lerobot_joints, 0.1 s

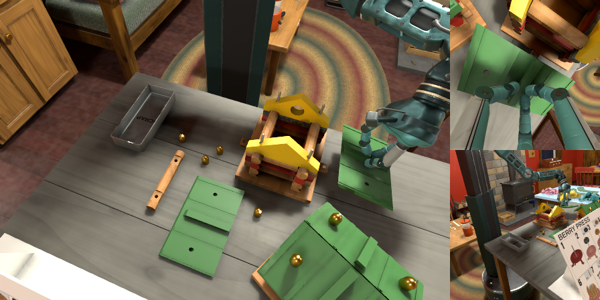R joints -35 34 55 -42 -79 -116, 520 205 97, -6 -18 -98, -89 46 -3, 9, tips 0 -20 152, 8 5 148, -8 5 148. Torso joints 790. Base. Camera 818 -150 590, -56 8 -82, 10 99 2
{"j1.pos": -35.4, "j2.pos": 33.5, "j3.pos": 55.2, "j4.pos": -42.1, "j5.pos": -78.6, "j6.pos": -116.1, "grip.pos": 6, "thumb_x.pos": 0.0, "thumb_y.pos": -19.6, "thumb_z.pos": 152.2, "index_x.pos": 8.3, "index_y.pos": 4.8, "index_z.pos": 148.5, "middle_x.pos": -8.1, "middle_y.pos": 4.7, "middle_z.pos": 148.5, "t1.pos": 789.6, "forward.pos": 0.0, "left.pos": 0.0, "turn_left.pos": 0.0}

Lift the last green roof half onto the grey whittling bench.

{"j1.pos": -33.9, "j2.pos": 31.1, "j3.pos": 49.3, "j4.pos": -40.4, "j5.pos": -64.9, "j6.pos": -106.5, "grip.pos": 0, "thumb_x.pos": 0.0, "thumb_y.pos": 0.3, "thumb_z.pos": 142.2, "index_x.pos": 6.3, "index_y.pos": -4.2, "index_z.pos": 145.3, "middle_x.pos": -5.1, "middle_y.pos": -5.4, "middle_z.pos": 144.4, "t1.pos": 789.7, "forward.pos": 0.2, "left.pos": 0.0, "turn_left.pos": 0.0}
